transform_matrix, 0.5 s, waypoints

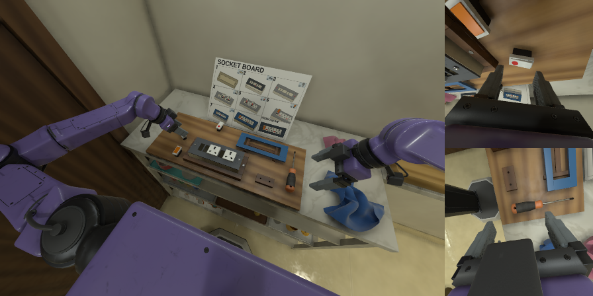R 415 -166 172, 0 37 -93, 100 -1 0, 94. L 476 374 78, 41 -27 -87, 55 83 0, 56. Base. Head 22 55. Camera 117 27 588, 53 21 -82, 37 -93 0
right matrix: 0.007 1.000 -0.001 0.415 0.927 -0.006 0.374 -0.166 0.374 -0.004 -0.927 0.172; gripper: 0.094
left matrix: -0.725 0.555 0.409 0.476 0.482 0.832 -0.274 0.374 -0.492 -0.001 -0.871 0.078; gripper: 0.056
base: 0.000 0.000 0.000
head: 0.383 0.960

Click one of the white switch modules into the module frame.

right matrix: 0.007 1.000 -0.001 0.415 0.927 -0.006 0.375 -0.166 0.374 -0.004 -0.927 0.172
left matrix: -0.737 0.534 0.415 0.476 0.465 0.845 -0.264 0.375 -0.491 -0.002 -0.871 0.057
